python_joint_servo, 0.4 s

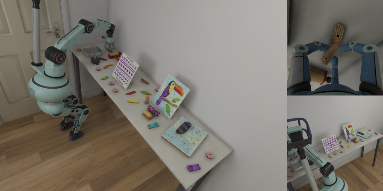R joints -11 47 52 -2 70 21, 626 120 16, 0 0 -100, 98 -17 0, 35, tips 0 -26 133, 22 13 133, -23 12 133. Torso joints 157. Base. Camera -632 -1353 981, 63 45 -63, 67 -73 15
arm.servo_j([-0.187, 0.821, 0.906, -0.039, 1.227, 0.371])
arm.gripper.move(0.035)
arm.move_thumb(0.000, -0.026, 0.133)
arm.move_index(0.022, 0.013, 0.133)
arm.move_middle(-0.023, 0.012, 0.133)
torso.move(0.157)
base.move(0.000, 0.000, 0.000)

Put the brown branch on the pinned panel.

arm.servo_j([-0.188, 0.825, 0.917, -0.040, 1.211, 0.369])
arm.move_thumb(0.000, -0.025, 0.133)
